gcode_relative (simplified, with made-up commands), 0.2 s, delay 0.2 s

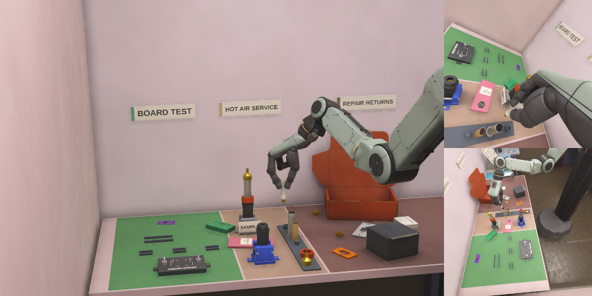R 768 -7 180, 1 0 -100, 80 60 0, 5, tips 20 44 148, 30 67 150, 7 68 150, -14 51 68. Camera -679 993 733, 85 -46 -24, -48 -88 -2

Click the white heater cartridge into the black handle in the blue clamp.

G91 G1 X-26.3 Y34.8 Z12.7 A0.0 B0.0 C0.0 S0.0
